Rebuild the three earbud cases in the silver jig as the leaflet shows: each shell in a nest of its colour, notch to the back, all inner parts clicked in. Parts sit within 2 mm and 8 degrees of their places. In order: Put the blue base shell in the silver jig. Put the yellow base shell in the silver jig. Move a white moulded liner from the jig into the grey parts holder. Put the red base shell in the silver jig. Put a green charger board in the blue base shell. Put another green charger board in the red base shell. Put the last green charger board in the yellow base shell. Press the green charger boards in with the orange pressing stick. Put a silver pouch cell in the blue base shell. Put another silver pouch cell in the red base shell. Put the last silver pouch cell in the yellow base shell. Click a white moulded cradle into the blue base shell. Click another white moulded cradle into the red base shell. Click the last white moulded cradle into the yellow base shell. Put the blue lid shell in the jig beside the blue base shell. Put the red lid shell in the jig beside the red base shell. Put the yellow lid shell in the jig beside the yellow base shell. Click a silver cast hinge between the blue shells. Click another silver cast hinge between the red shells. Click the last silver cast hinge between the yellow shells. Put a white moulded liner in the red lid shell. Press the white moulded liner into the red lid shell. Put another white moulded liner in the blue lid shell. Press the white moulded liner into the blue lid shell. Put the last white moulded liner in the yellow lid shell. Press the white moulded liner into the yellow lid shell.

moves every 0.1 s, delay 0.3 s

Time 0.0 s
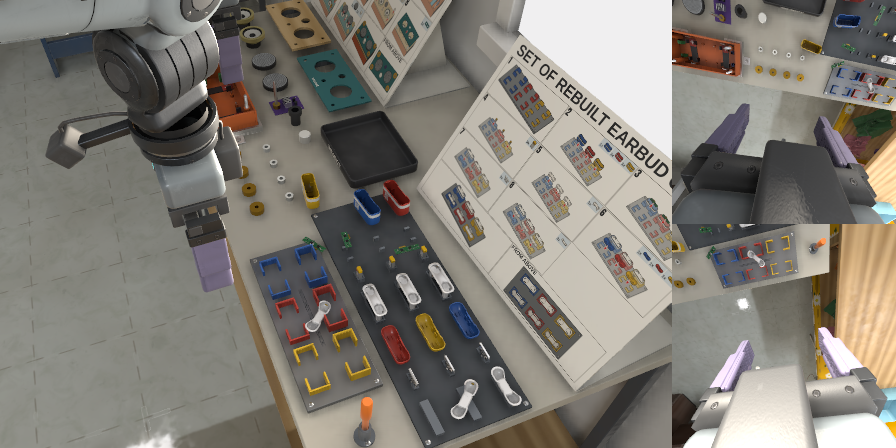C548 R464622349500600500536500407094e427527292 L457632441500600500536500407094e377601476

hold
L496503505
L489506512
L480512521
L472516528
L468518532
L468519533
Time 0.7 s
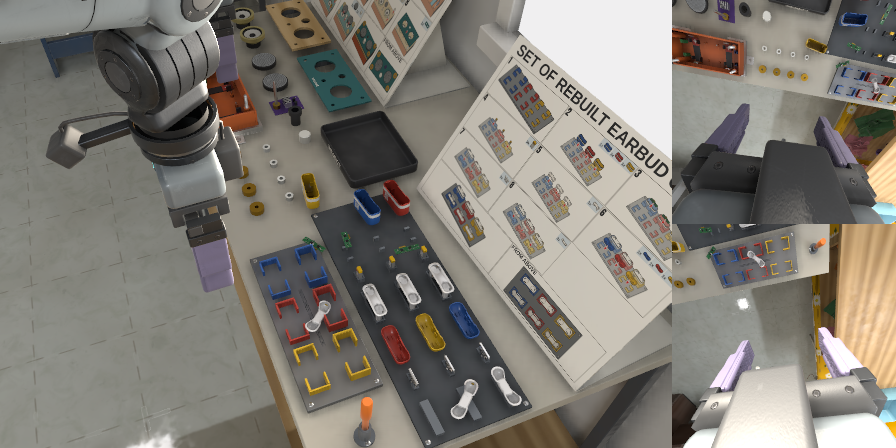C548 R464622349500600500536500407094e427527292 L454634445500600500536500407094e374602478

L468519533
L468519533
L468519534
L468518533
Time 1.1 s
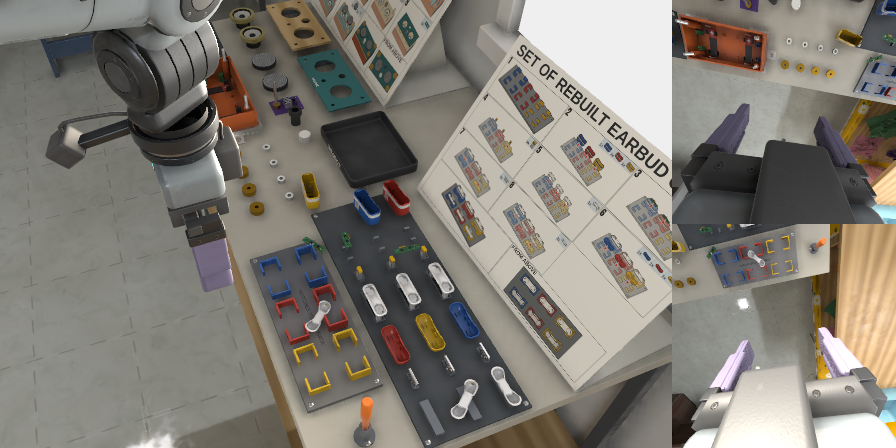C548 R464622349500600500536500407094e427527292 L440642459500600500536500407094e358606485

L468518533
L469519533
L469515533
L468507533
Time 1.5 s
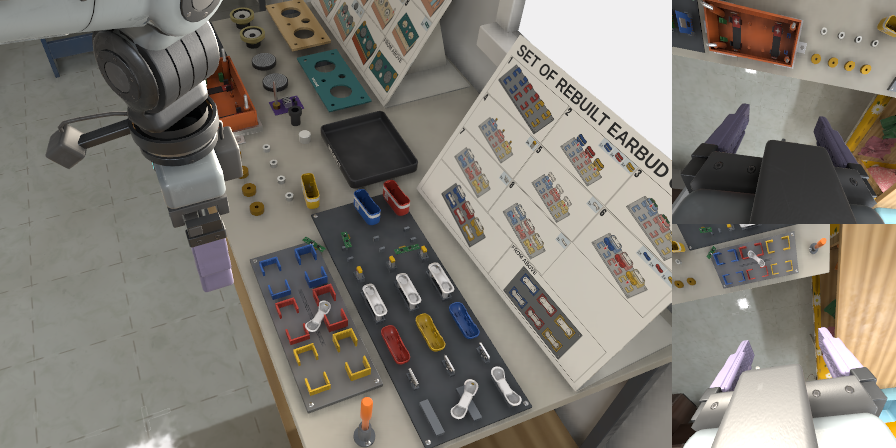C548 R464622349500600500536500407094e427527292 L425650474500600500536500407094e339606489

L468502533
L468501533
L468500533
L469500533
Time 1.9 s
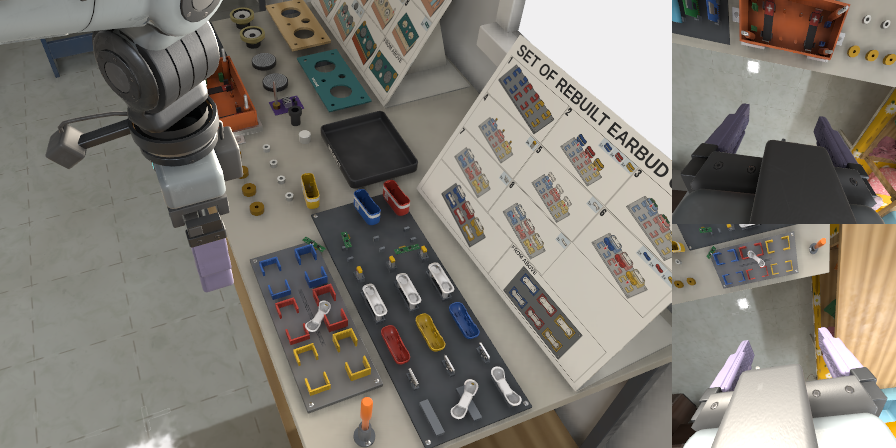C548 R464622349500600500536500407094e427527292 L411655488500600500536499407094e322603487

L473500528
L480500521
L488500513
L496500505
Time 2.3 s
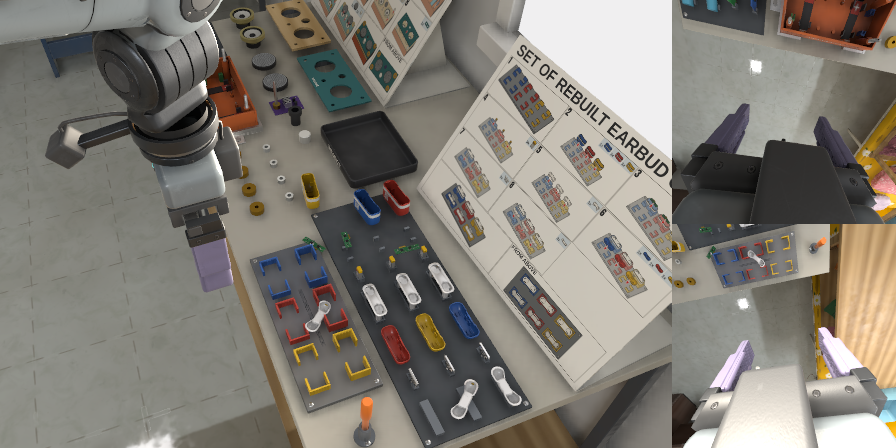C548 R464622349500600500536500407094e427527292 L397655503500600499536499407094e312598475

hold
hold
L500500500
hold
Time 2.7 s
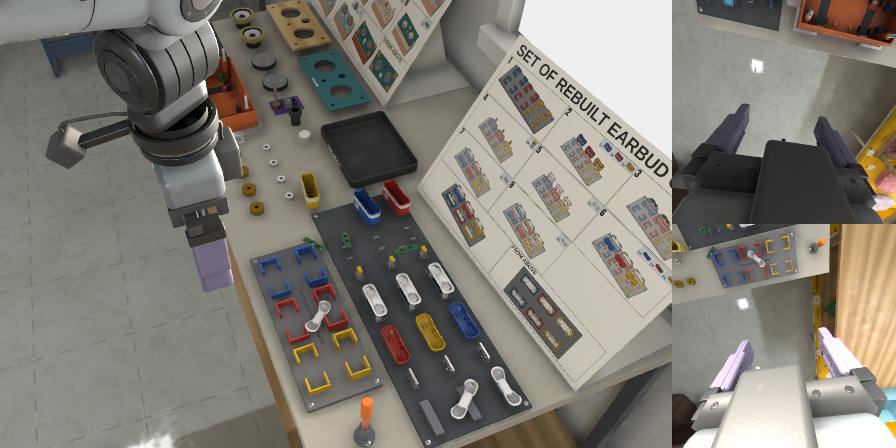C548 R464622349500600500536500407094e427527292 L392655508500600500536500407094e311596468

R502501501501500499500
R504503502502499497500
R506506503503498495500
R508508505504498494500
R511509506504498492500
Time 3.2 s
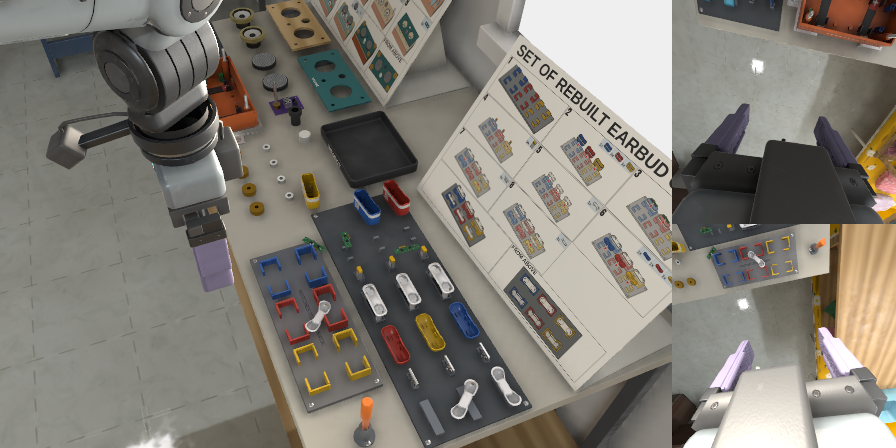C548 R465622349501600501536500407094e426527292 L392655508500600500536500407094e310596469

R513510506504497490500e479522495
R515510507505497488500e474528497
R516511508504498487500e472531498
R517511506503499486500e471531501
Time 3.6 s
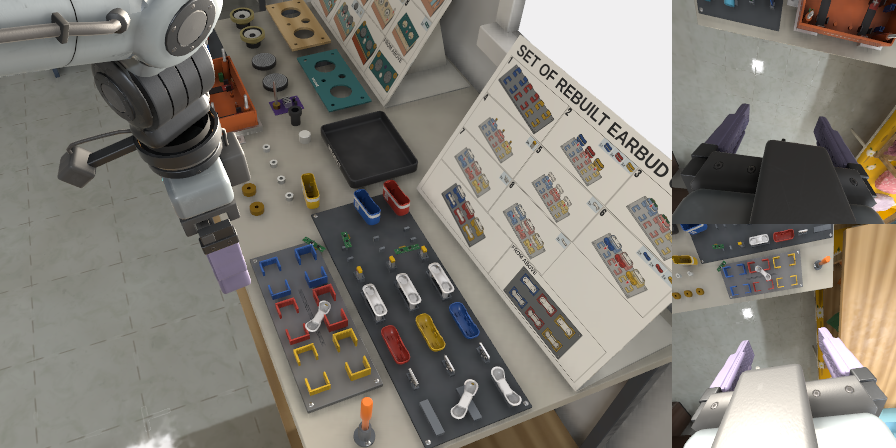C548 R468625351510599506539502408094e422531290 L392655508500600500536500407094e310597469

R518511505502500486500e469534503
R516511503500502486500e467537507
R514512503498503486500e466539511
R511513502496504488500e466540516
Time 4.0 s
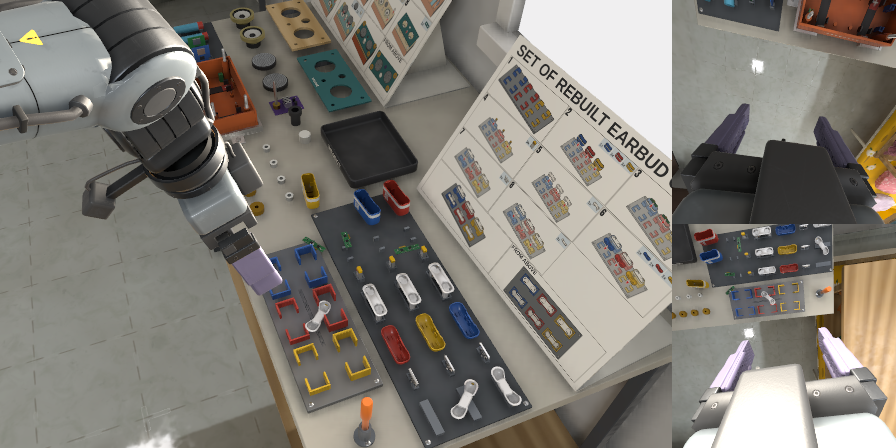C548 R475630354528595512542499409094e410544289 L392655508500600500536500407094e310597469

R507514501494505491500e467542521
R502515502494506494500e468541525
R497517504493507497500e469540528
R491518506493508500500e472537533
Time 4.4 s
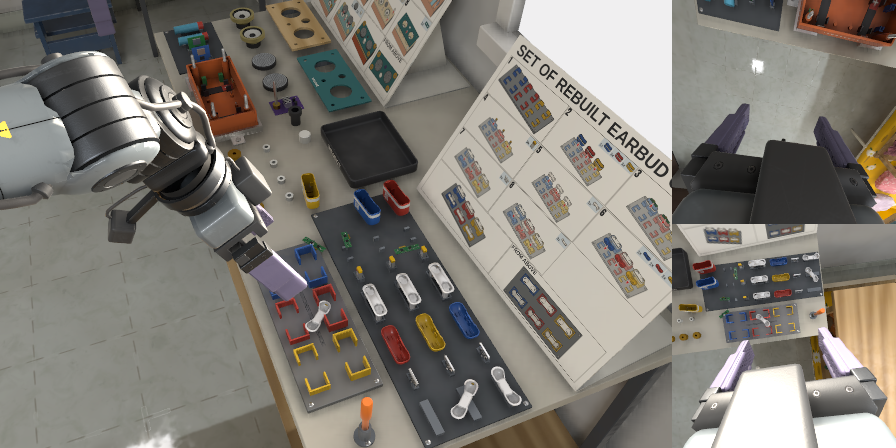C548 R482635355546588509538489408094e397561294 L392655508500600500536500407094e310597469

R486519510494507504500e474535536
R481519515495506507500e477532539
R478518520496505510500e481529540
R475517525498503512500e484525540
